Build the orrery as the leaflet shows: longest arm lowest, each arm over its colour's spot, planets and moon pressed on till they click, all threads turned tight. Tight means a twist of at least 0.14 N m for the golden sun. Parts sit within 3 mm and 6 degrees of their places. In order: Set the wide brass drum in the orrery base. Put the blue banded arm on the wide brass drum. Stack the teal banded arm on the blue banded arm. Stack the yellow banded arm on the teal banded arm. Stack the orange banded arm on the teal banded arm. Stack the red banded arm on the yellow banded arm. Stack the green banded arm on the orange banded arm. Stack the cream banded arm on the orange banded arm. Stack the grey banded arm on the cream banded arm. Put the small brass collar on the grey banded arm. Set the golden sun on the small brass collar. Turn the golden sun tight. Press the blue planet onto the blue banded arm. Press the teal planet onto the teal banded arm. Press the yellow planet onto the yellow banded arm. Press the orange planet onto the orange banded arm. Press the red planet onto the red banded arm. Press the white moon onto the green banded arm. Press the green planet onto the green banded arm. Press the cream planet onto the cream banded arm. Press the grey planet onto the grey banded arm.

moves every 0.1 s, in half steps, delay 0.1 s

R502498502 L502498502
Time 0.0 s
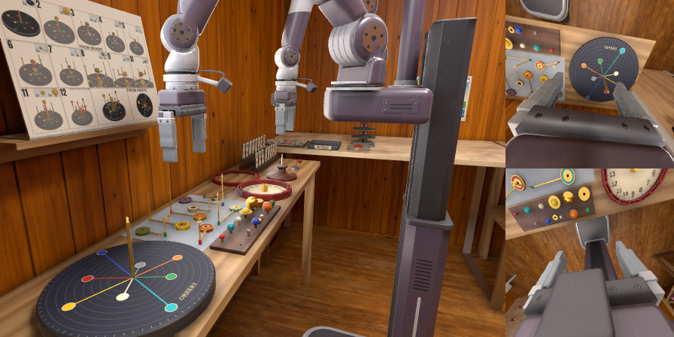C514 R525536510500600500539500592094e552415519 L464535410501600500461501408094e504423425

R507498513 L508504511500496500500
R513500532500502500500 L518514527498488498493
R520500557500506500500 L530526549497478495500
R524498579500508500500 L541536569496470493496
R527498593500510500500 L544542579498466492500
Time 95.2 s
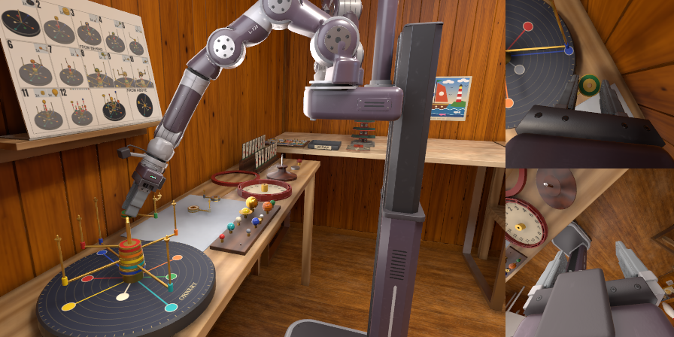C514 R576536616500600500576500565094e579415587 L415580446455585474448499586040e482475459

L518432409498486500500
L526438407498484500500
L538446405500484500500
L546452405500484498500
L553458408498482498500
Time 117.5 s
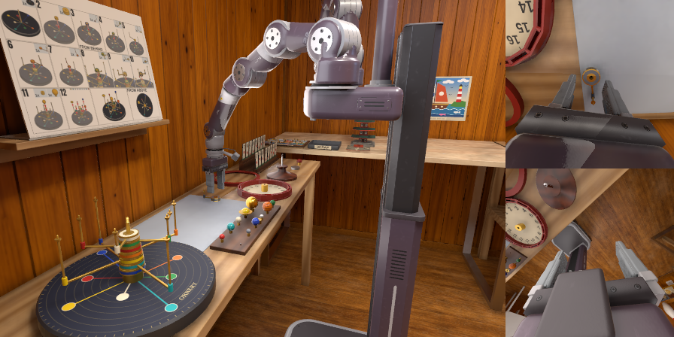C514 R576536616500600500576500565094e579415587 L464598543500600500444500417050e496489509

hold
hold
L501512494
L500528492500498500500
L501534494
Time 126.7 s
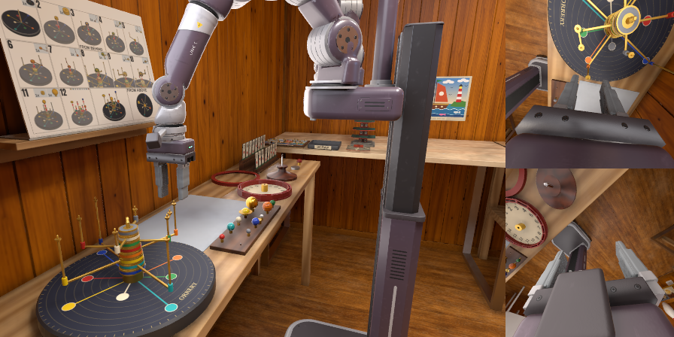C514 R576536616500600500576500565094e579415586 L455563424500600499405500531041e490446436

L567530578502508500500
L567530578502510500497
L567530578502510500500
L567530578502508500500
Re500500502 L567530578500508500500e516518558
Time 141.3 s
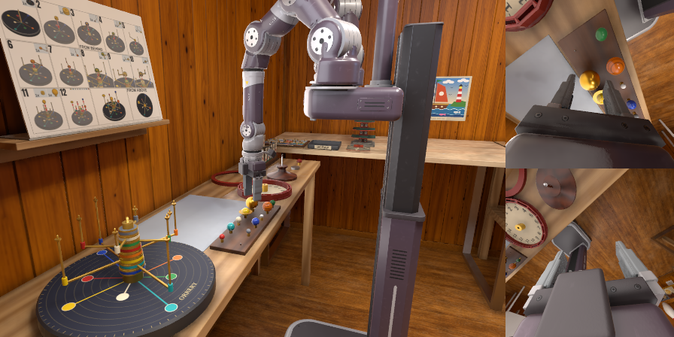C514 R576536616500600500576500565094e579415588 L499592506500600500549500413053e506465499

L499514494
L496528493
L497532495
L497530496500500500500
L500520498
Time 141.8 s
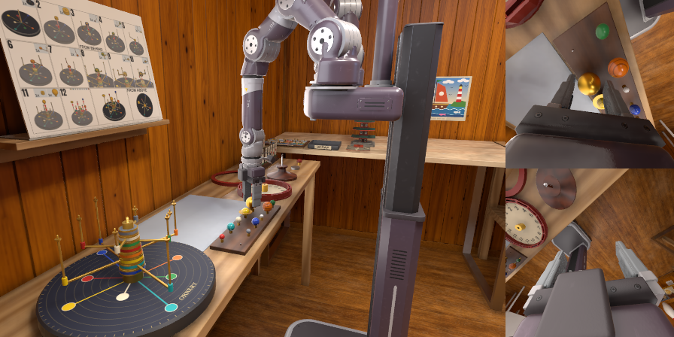C514 R576536616500600500576500565094e579415588 L498598505500600500549500413053e505470498

L500508498
hold
hold
hold
L502500498500500500460
L502500498500500500460
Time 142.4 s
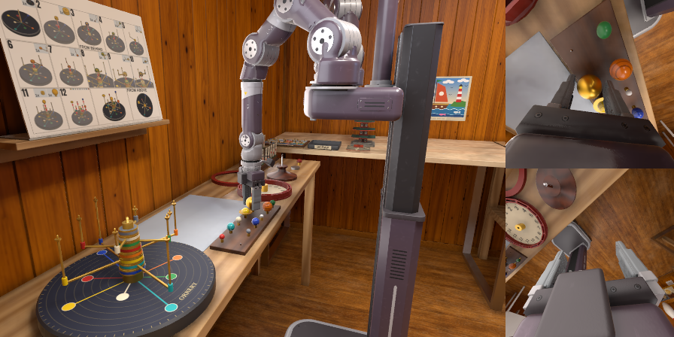C514 R576536616500600500576500565094e579415588 L498600505500600500549500413053e505473498

L502498498500500500460
hold
L500490498
L502472498500498500500
L499458494500492500500
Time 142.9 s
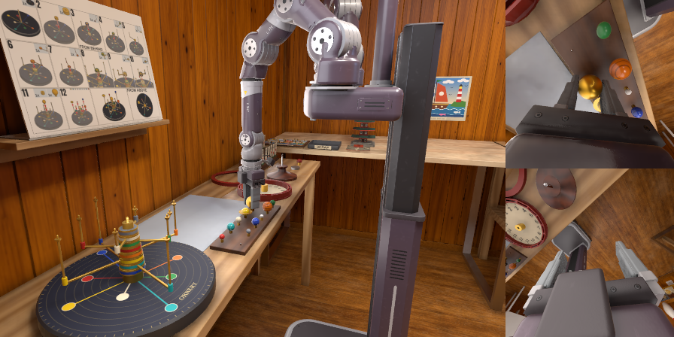C514 R576536616500600500576500565094e579415588 L498598505500600500549500413040e504473499

L494454489500488500500
L480454473500482500500
L462454455500476500500
L448456437500472500500
L443458428500470500500
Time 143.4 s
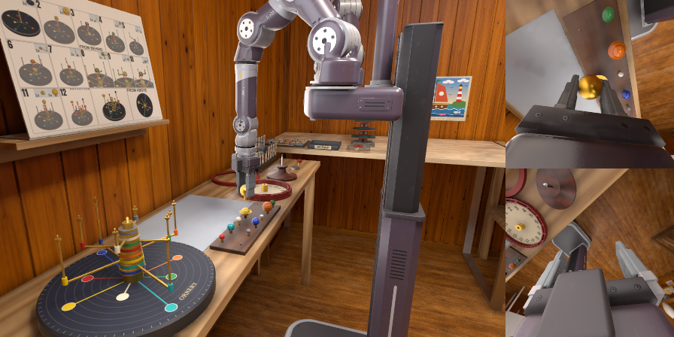C514 R576536616500600500576500565094e579415588 L492586499500600500563500422040e501461493

L440458426500468500500
L442458424498468500500
L444458424498468500500
Re500500498 L444458424498468500500e455462440
L443460420500466500500
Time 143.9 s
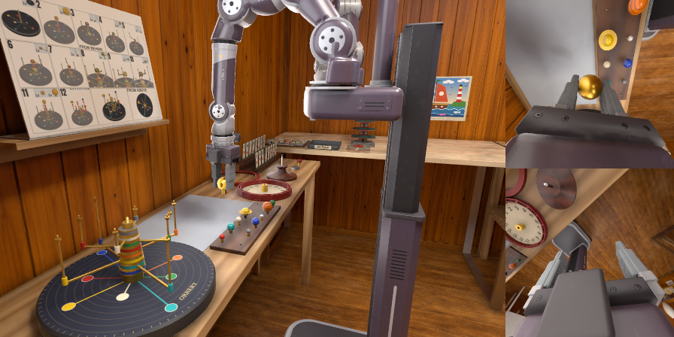C514 R576536616500600500576500565094e579415588 L475574480500600501583500444040e489449477

L441462418500466500500
L443462418498466500500
L446464415498466500500
L448466413498466500500
L450470412498466500500
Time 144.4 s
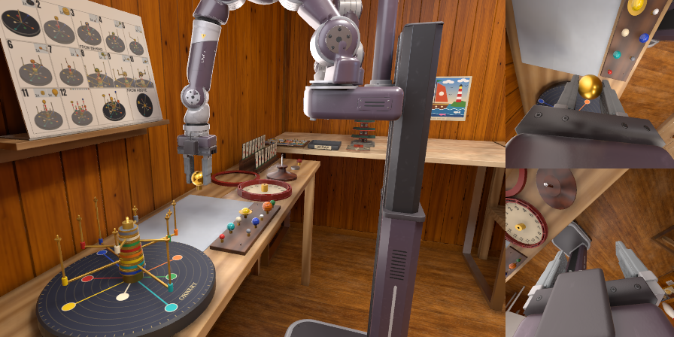C514 R576536616500600500576500565094e579415587 L460564458500600501596500473040e484442459

L453472409500466500500
L455474407500466500500
L456476405498466500500
L460480404498466500500
L462482402498464500500
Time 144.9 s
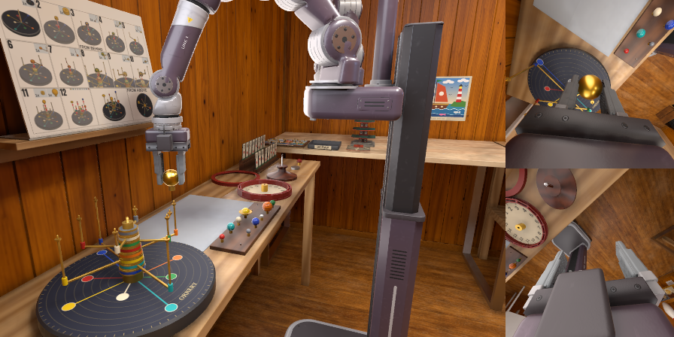C514 R576536616500600500576500565094e579415587 L447557434500600501600500505040e484441443

L464482401498464500500
L464484403498466500500
L466484405498466500500
L470488414498468502500
L476496431498474502500
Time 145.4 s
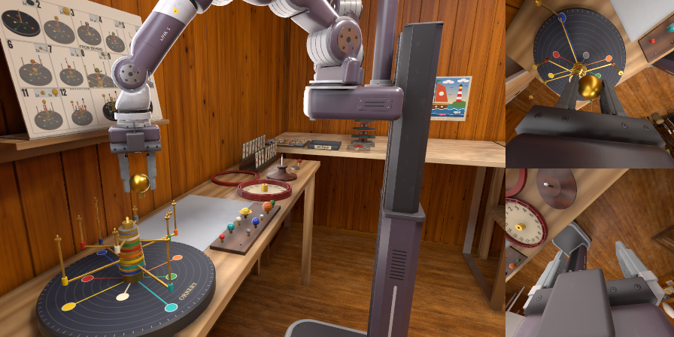C514 R576536616500600500576500565094e579415587 L438553408501600501593499537040e483446429

L485510454498482500500
L491524477500486500500
L498524490
L500510498498496502500
hold
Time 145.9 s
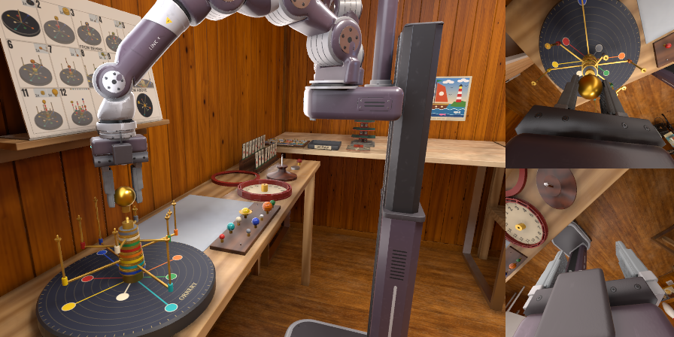C514 R576536616500600500576500565094e579415587 L434557399500600501587499549040e482455423

L502496502500500500500
hold
hold
L502498500
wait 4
L503496504
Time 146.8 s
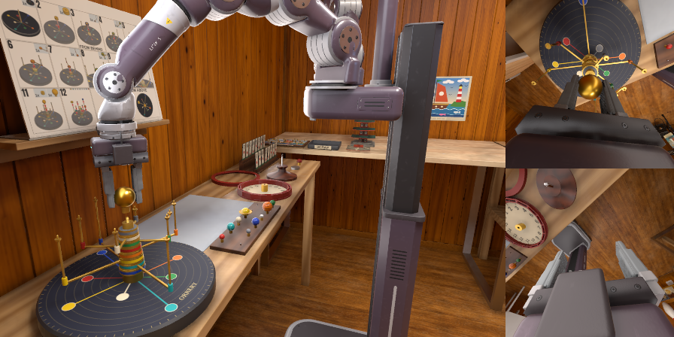C514 R576536616500600500576500565094e579415587 L434557399500600500587500549040e481455423

hold
hold
L504498499
hold
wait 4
L504506499
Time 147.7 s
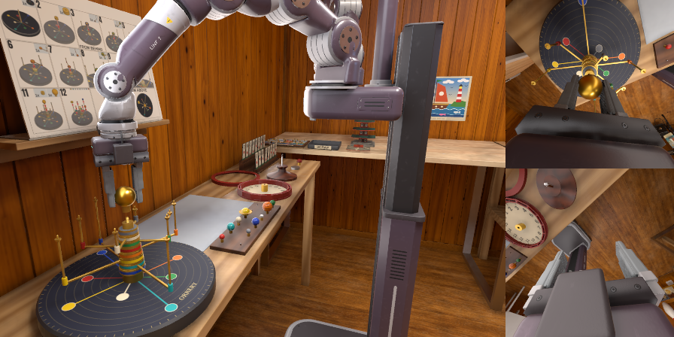C514 R576536616500600500576500565094e579415587 L434557400500600500587500549040e482454423

L504514497
L504516497
L502512498
L502512500
L502510502
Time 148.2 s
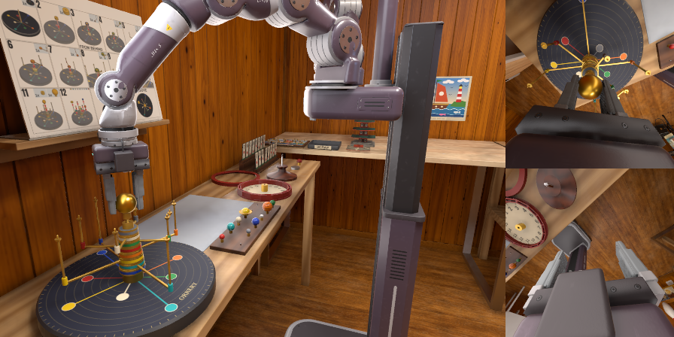C514 R576536616500600500576500565094e579415587 L435561399500600500587500549040e481457422

L502506502
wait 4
L502508502
hold
hold
L502508502500526500500
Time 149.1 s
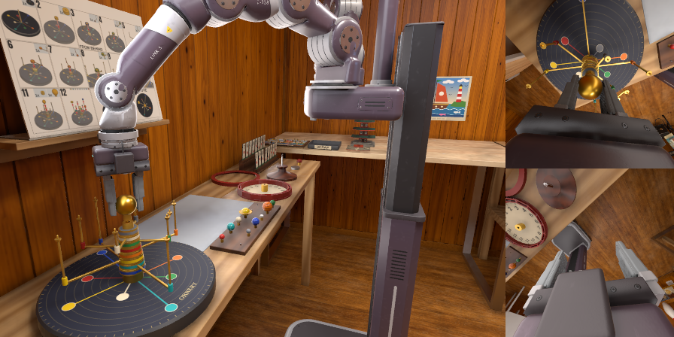C514 R576536616500600500576500565094e579415587 L435561399500600500587500549040e481458422

L502508502500556500500
L502508502498582500500
L502508502498598500500
L504508501500606500500
L505508503500606500500
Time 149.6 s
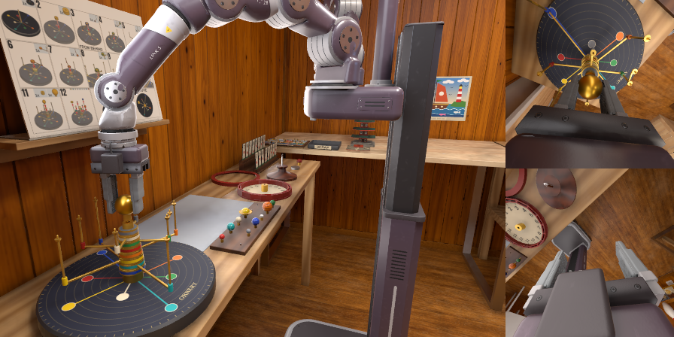C514 R576536616500600500576500565094e579415587 L434561399500600500599500486040e481458422

L505508503500606500500
L507508503500608500500
L506508501500608498500
L508508500500606498500
L508508500500606498500
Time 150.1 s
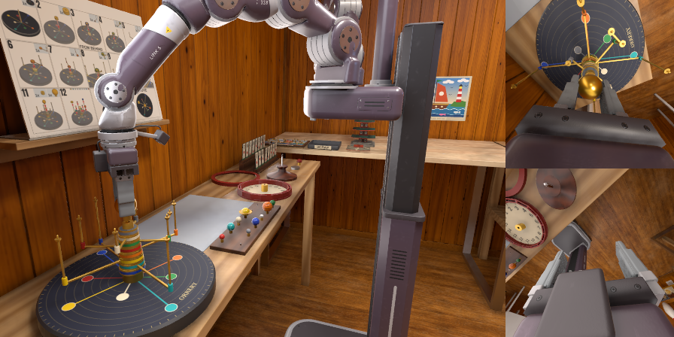C514 R576536616500600500576500565094e579415587 L434561399500600500541500409040e481458422

L508508500498608498500
L508508498498608498500
L510508498498608498500
L509508496496606499500
L507508496496606499500
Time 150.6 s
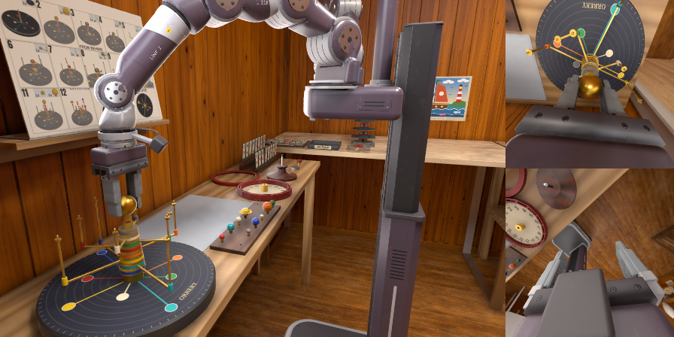C514 R576536616500600500576500565094e579415587 L434562400500600501446501416040e481458422

L507508494496608499500
L507506494496608501500
L505506495496608501500
L505506493498606502500
L505506493498606502500
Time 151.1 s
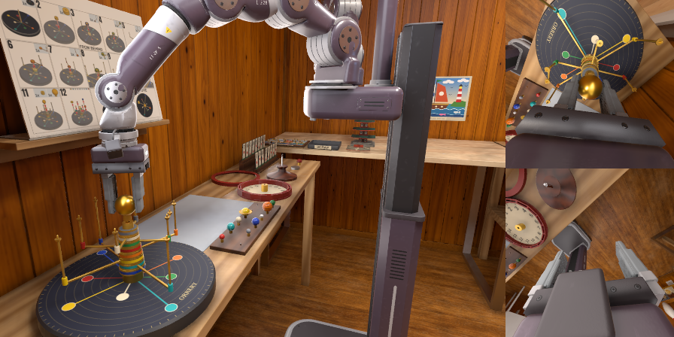C514 R576536616500600500576500565094e579415587 L434562400501600500400501500040e481458423

L503506493498604502500
L503506493498590500500
L503506493500568500500
L501506494500540500500
hold
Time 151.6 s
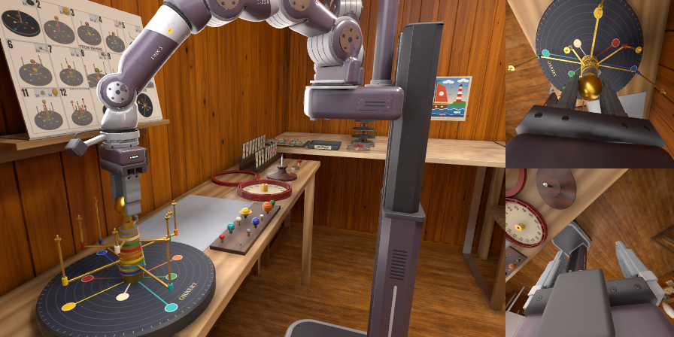C514 R576536616500600500576500565094e579415587 L435562400500600500430500571040e481458422

hold
hold
L501504496
L501500496500500500510
hold
hold
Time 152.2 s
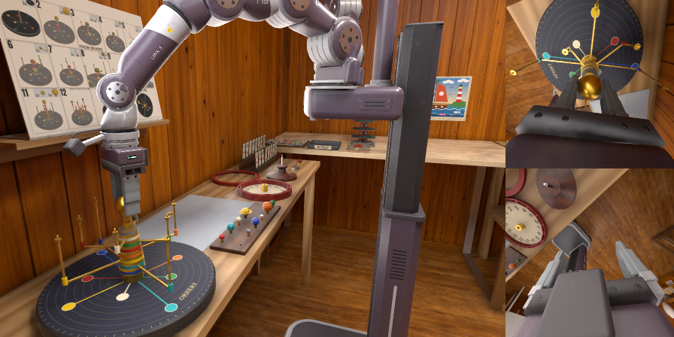C514 R576536616500600500576500565094e579415587 L435562400500600500432500573050e481458422

hold
L504498499500496500500
L504498501500474500500
L502498502500446502500
L500498500500420502500
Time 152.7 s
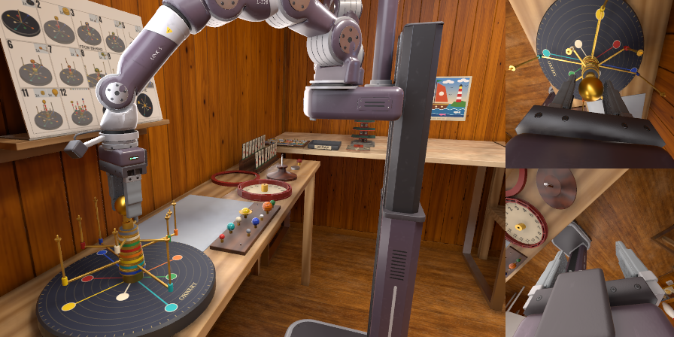C514 R576536616500600500576500565094e579415587 L435562399500600500422500563050e481458422

L502498500500402500500
L502498500500396500500
L502498500502394500500
L502498500502394500500
L502498502500394500500
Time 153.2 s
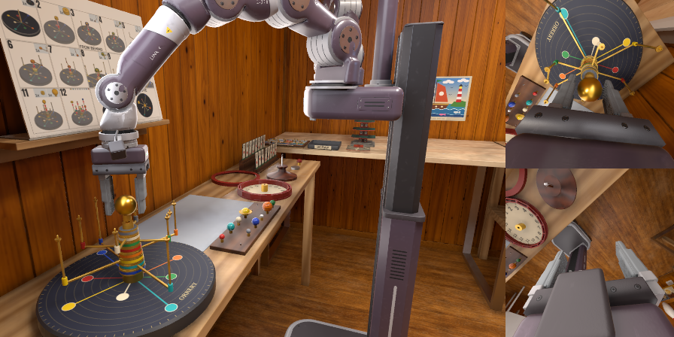C514 R576536616500600500576500565094e579415587 L435562399500600500403500475050e481458422

L502498502500394500500
L502498500500394502500
L502498500500394502500
L504498499502394500500
L504498499502394500500
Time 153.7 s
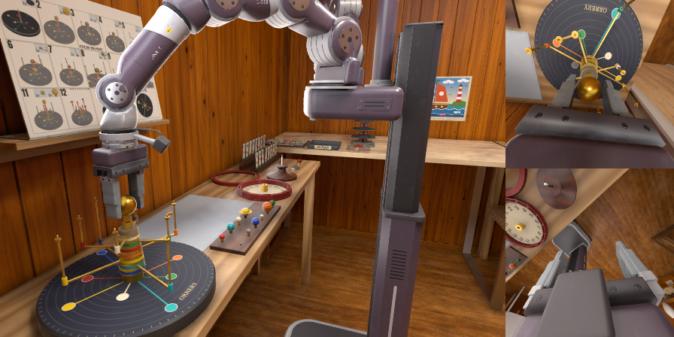C514 R576536616500600500576500565094e579415587 L435562399500600500469500405050e481458422

L502498500500394500500
L500498502500394500500
L502498502500394502500
L502498500500394502500
L502498500502394500500
